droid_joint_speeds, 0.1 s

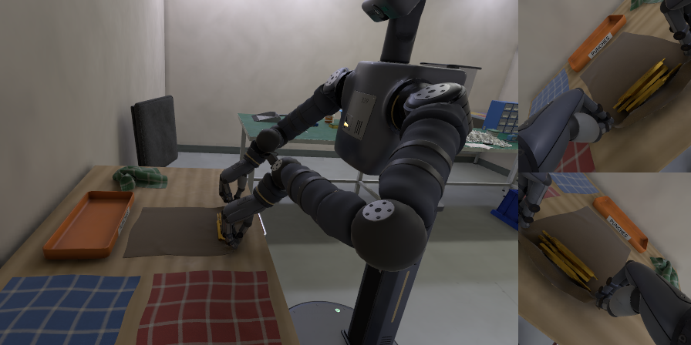R joints 33 38 -63 127 15 -86 62, 428 -94 840, 0 0 -100, 99 15 0, 0, tips 14 38 125, 23 49 125, 3 50 126, -12 47 122, -28 49 109. L joints 58 46 -90 127 22 -75 78, 434 108 839, 0 0 -100, -98 19 0, 0, tips 14 -46 123, 23 -52 126, 4 -45 123, -12 -47 122, -28 -49 109. Torso joints 698. Base. Camera 529 771 1279, -19 -91 -36, -98 16 9

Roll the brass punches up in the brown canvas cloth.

[0.16, -0.04, 0.02, -0.07, 0.26, -0.08, -0.20, 1.00, 0.000, 0.000, 0.000, 0.000, 0.000, 0.000, 0.000, 0.000, 0.000, 0.000, 0.000, 0.000, 0.000, 0.000, 0.000, 0.14, 0.03, 0.06, -0.06, 0.38, 0.09, -0.24, 1.00, 0.000, 0.000, 0.000, 0.000, 0.000, 0.000, 0.000, 0.000, 0.000, 0.000, 0.000, 0.000, 0.000, 0.000, 0.000, 0.000, 0.000, 0.000, 0.00]
